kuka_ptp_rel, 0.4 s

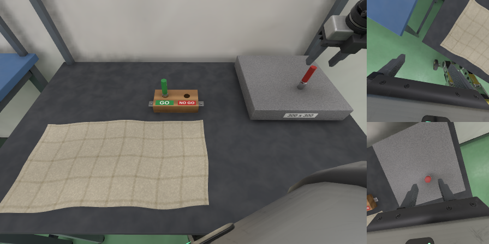R joints 65 103 -65 103 -95 74 -146, 353 -566 169, 27 -17 -95, -52 -85 0, 51. L joints 146 98 -122 122 -86 104 -159, 323 410 226, 17 -2 -98, -10 -99 0, 110. Torso joints 406. Base. Head -24 52. Camera 108 -30 452, 56 -25 -79, -41 -91 0

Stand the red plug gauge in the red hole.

R: PTP_REL {A1 -3.64, A2 -2.76, A3 -4.66, A4 -3.57, A5 -1.35, A6 -8.37, A7 -0.47}
R: GRIP(46.2)
L: PTP_REL {A1 0.01, A2 0.12, A3 0.03, A4 0.00, A5 -0.04, A6 0.05, A7 -0.09}
